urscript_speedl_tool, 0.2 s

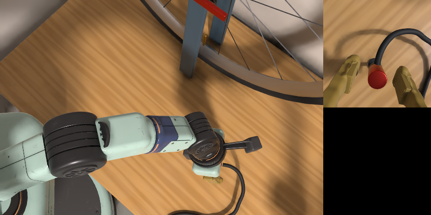R 117 799 149, 27 96 -5, -18 1 -98, 46. Camera 1320, 0 94 33, 100 0 0

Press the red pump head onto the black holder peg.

speedl(in_tool([-0.024, 0.001, -0.115, 0.00, 0.00, 0.00]), a=5)
rq_move(137)
